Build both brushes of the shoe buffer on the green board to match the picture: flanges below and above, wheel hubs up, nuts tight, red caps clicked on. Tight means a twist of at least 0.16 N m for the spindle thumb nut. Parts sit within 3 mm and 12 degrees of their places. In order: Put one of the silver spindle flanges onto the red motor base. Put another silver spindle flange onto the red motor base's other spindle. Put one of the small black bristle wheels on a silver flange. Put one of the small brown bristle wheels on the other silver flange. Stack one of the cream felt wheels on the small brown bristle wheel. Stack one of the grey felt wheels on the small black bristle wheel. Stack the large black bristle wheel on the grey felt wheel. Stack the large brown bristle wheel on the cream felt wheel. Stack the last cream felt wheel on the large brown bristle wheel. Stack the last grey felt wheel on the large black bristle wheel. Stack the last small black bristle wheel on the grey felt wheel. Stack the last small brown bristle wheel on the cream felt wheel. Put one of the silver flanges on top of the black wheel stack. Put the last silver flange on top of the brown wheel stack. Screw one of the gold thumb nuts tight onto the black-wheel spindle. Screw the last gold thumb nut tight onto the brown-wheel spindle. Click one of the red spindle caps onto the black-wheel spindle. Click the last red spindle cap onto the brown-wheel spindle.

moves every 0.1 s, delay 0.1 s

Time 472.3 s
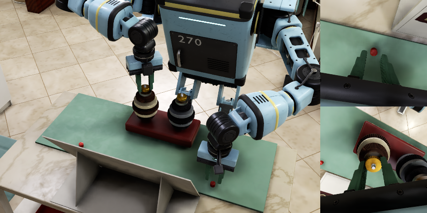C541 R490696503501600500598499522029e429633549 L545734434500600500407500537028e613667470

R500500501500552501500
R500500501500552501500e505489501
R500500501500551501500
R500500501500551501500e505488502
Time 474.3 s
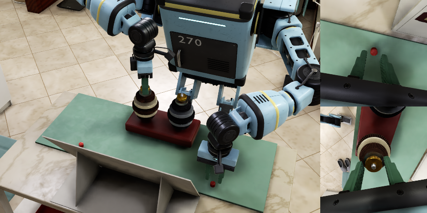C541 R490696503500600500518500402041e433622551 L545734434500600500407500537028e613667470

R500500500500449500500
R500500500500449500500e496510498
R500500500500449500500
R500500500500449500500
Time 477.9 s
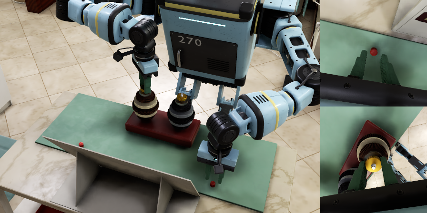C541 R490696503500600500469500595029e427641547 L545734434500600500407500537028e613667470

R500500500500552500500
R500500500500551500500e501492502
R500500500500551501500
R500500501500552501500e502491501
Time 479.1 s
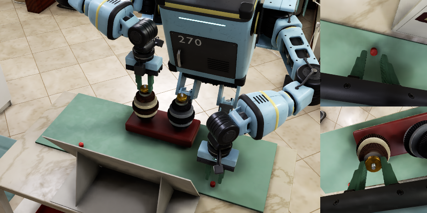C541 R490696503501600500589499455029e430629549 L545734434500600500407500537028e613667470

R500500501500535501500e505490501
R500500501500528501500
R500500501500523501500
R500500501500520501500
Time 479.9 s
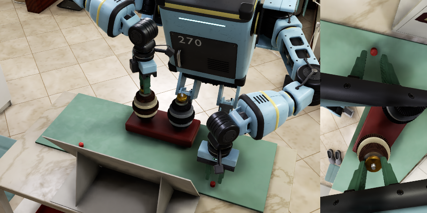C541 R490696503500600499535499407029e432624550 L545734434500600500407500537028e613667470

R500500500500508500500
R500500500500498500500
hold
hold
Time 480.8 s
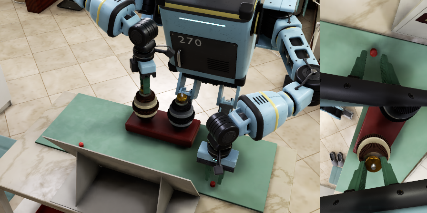C541 R490696503500600499529499404029e432624550 L545735434500600500407500537028e613668470

L500512499
L500509500
L500505500
hold
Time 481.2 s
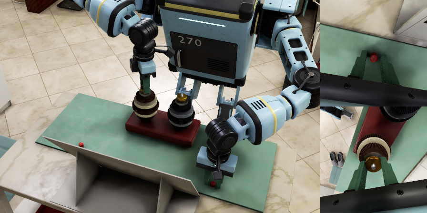C541 R490696503500600499529499404029e432624550 L545740434500600500407500537028e612670470

hold
R500500500500500500515 L500500500500500500472
hold
hold
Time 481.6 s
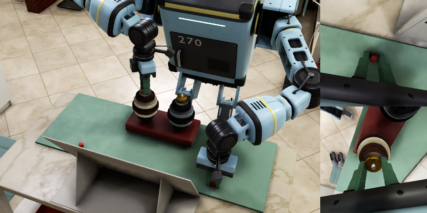C541 R490696503500600499529499404030e432624550 L545740434500600500407500537020e612670470

hold
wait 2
R500492500500496500500 L499490501
R500484500501492500500 L498479504
R498480499500490500500 L495469513
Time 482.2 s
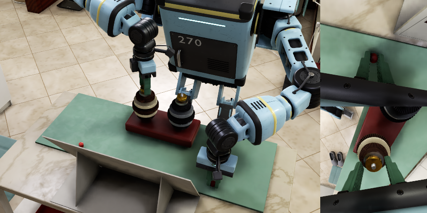C541 R490696503500600500530500405044e432624551 L545740434500600500407500537015e612670470

R496482497500489500500 L491464524
R488492492500487500500 L488462531
R480504486500486500500 L486463534
R475513483501485500500 L484465536
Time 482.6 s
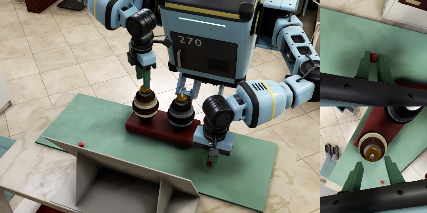C541 R488688502500600500548500412044e431623552 L541723443500600499407500537015e614663469

R473515481500483500484 L484465536
R473516481500483501500 L485466537
R474516483500483501500 L485467538
R474517484500483500500 L483469540501500499500e484479502
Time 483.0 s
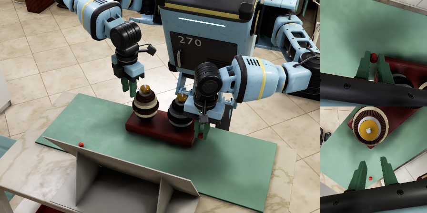C541 R476694493500600500568500426028e427631552 L534708459500600499407500536015e611655469

R473518484500483500500 L483471541
R473520485499483500500 L482474542501500500500
R474522488500483500500 L482478541
R474522491500482500500 L485481535
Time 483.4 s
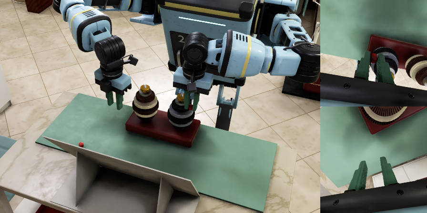C541 R465702486500600500585500447028e425637551 L526695477500600499407500536015e603647470

R475524493500482500500 L489487527
R475526494500483500500 L493494518
R475525495499483500500e496512501 L496498509
R474524494499483500500
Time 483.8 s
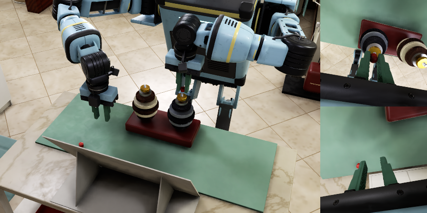C541 R453713483500600501596500471028e423645551 L521689489500600500407500536015e596643472

R474523493500483500500
R474522491500483500500
R475522490500483500500
R479519491500485500500
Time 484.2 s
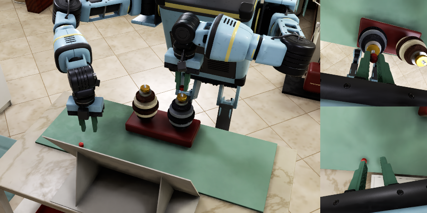C541 R442723479501600500600499497028e422651551 L521689490500600500407500536015e595643472

R484514493500489501500
R490508495499493501500
R496505497
R499502499500499500500
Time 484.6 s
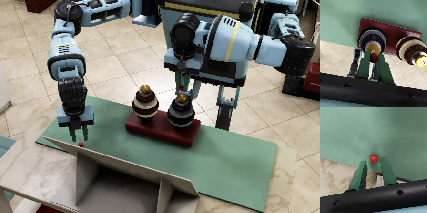C541 R434730476500600500599500514028e423655549 L521689490500600500407500536015e595643472

hold
hold
R500502500 L500507502
R501505500 L501514503500500499500
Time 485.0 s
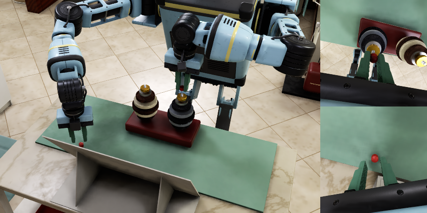C541 R434730476500600500599500515028e423656549 L521689490500600500407500536015e595643472

R501508500 L501517502
R500508500 L500515500500500500500
R500508500 L500511500
R500507500 L500506500
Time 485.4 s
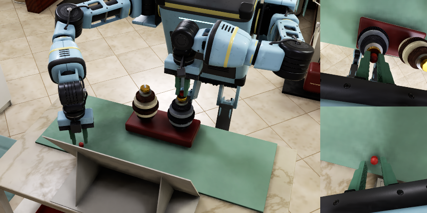C541 R434733476500600500599500515028e423657549 L521695490500600500407500536015e595647471

R500507500 L500506500
R500506500 L500507500
R499504500 L500503500
R499502499 L500499501
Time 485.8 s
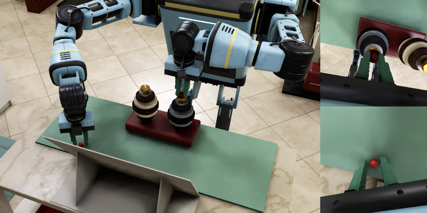C541 R434736476500600500599500515028e423659548 L521696490500600500407500536015e595647471

L500498501
R501500500
hold
hold
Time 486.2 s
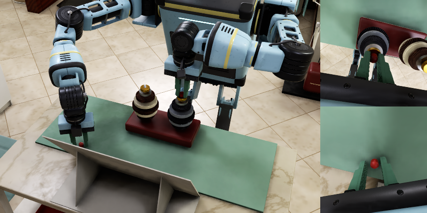C541 R434737476500600500599500515028e423659548 L521695490500600500407500536015e595647471

L500500500
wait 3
R500500500500500500472 L500500500500500500513
hold
hold
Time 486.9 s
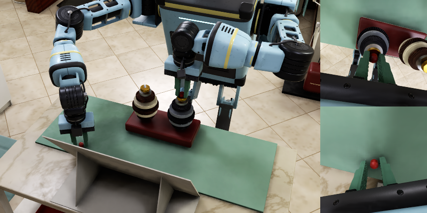C541 R434737476500600500599500515018e423659548 L521695490500600500407500536025e595647471

hold
L500500500
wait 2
R500490500 L500489501
R503480502 L501478500
R513470507 L505476498
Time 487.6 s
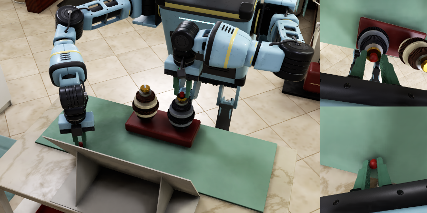C541 R434735476500600500599500515015e423658548 L521694490500600500407500536028e595646471

R524465512 L512480493
R531462514 L525486485
R533462516 L537492477
R535462517500500499500 L543495473
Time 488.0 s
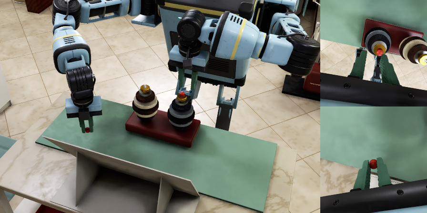C541 R443720481500600500599501515015e421650552 L527685487500600500407500536028e601642471

R535462517e501477506 L543496473e545502502
R534462517 L536497477
R535463518 L528498482500500500540
R537466519 L518499489500500500540
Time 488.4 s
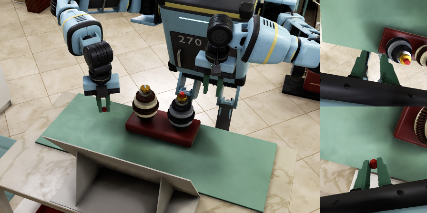C541 R458704488500600499599500516015e421641555 L545683476500600500407500536028e620644472

R538467519 L509499494500500500540
R540472520 L503499498500500499540
R542477520e513481493 L500500500500500499540
R537486518e513483493 L499500500500500500536
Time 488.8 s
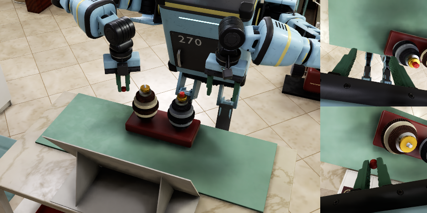C541 R475690497500600499599500516015e424633555 L550682472500600500407500536074e625645472

R530494515
R520499509500501499500
R510500504
hold
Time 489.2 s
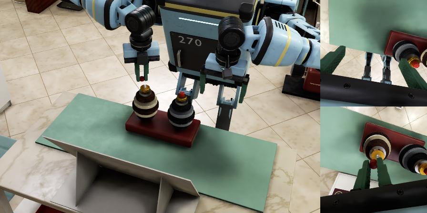C541 R489686504500600500599500515015e429627552 L550682472500600500407500536110e625645472

hold
R500500500
hold
R500501500
R501507499
R503514497
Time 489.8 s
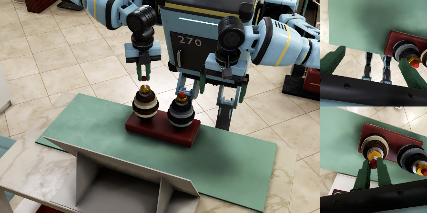C541 R489686504500600500599500515015e429627552 L550682472500600500407500536110e625645472

R503517498
R501516500
R500511500
R500506500
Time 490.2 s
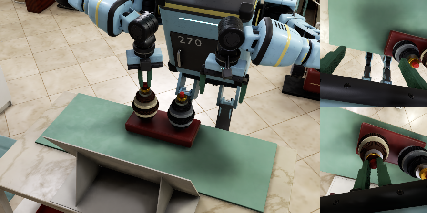C541 R490693503500600500599500515015e429630550 L550683472500600500407500536110e625645472

R500506500
R500507500
R500503500
R500499500
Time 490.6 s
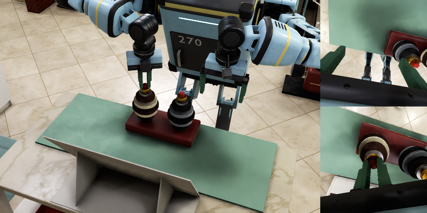C541 R490693503500600499599500515015e429630550 L550682473500600500407500536110e625645472

R500498500
hold
hold
hold
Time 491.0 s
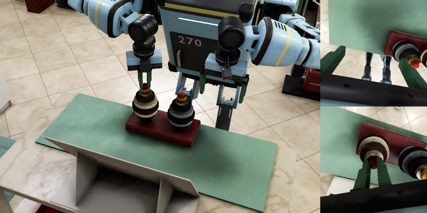C541 R490693503500600500599500515015e429631549 L550682472500600500407500536110e625645472

R500500500
hold
hold
hold
R500500500500500500513
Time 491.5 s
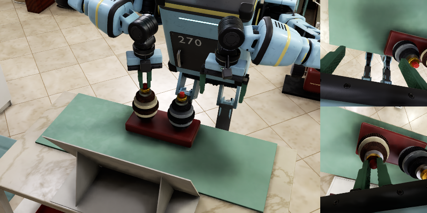C541 R490693503500600500599500515015e429631550 L550682472500600500407500536110e625645472

hold
hold
hold
R500499500
R500491500
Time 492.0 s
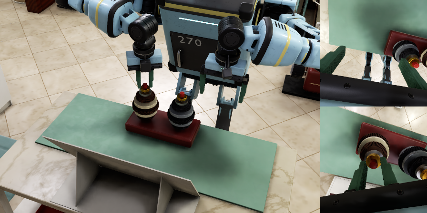C541 R490693503500600500599500515028e429631550 L550682472500600500407500536110e625645472

R500481500
R495478501
R489480501
R475487504
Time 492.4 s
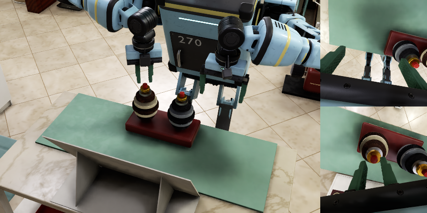C541 R489686503500600499599500515028e429628551 L550682472500600500407500536110e625645472

R459495506
R450499508
R448501508501500501500e479510532
R455501507e484506529
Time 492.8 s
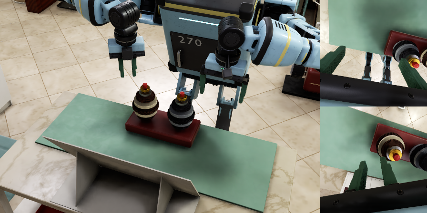C541 R474683506501600499599499515028e421631562 L550682472500600500407500536110e625645472

R465500505500500500540 L501500500
R477500504500500500540
R487501502500500501540
R495500500500500501540
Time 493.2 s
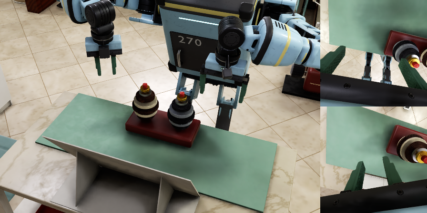C541 R459683508501600500599499515038e415634572 L550682472500600500407500536110e625645472

R499500500500500500540
R500500500500500500536
hold
hold
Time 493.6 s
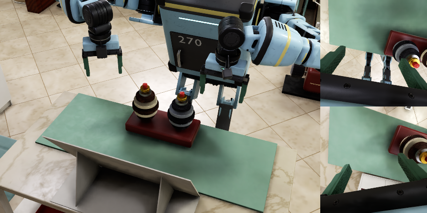C541 R456683508500600500599500515102e415634573 L550682472500600500407500536110e625645472

hold
hold
hold
hold
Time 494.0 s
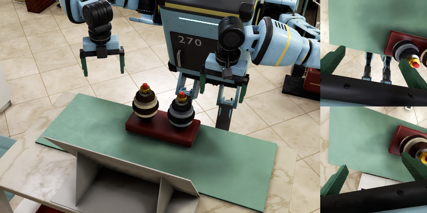C541 R456683508500600500599500515110e415634573 L550682472500600500407500536110e625645472

hold
hold
hold
hold
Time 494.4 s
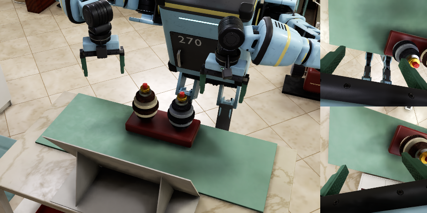C541 R456683508500600500599500515110e415634573 L550682472500600500407500536110e625645472

done
